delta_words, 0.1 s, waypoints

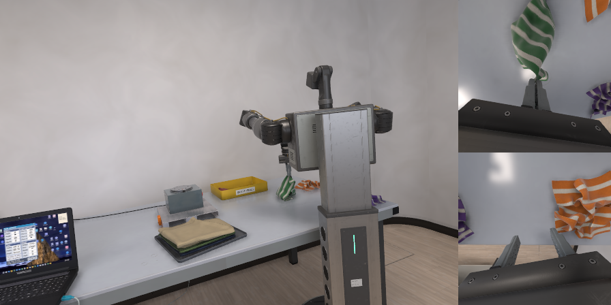R 618 428 1794, 0 100 0, -56 0 83, 62. L 340 370 1655, 0 100 0, 98 0 -18, 2. Base. Camera 545, -1 12 99, 99 11 0

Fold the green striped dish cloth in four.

R right 1 near 1 cw 1 L left 5 up 33 away 9 cw 9 close 2 B500500500
